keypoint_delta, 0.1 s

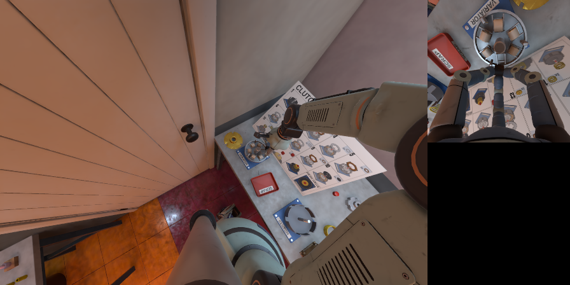R 255 616 213, -1 100 -3, 58 3 81, 9, tips 0 -16 145, 11 10 145, -7 4 142. Base. Camera 719, 0 93 36, 100 0 0

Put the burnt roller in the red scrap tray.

R503485479500500504491500487t500508497i493488495m503498499 B500500500
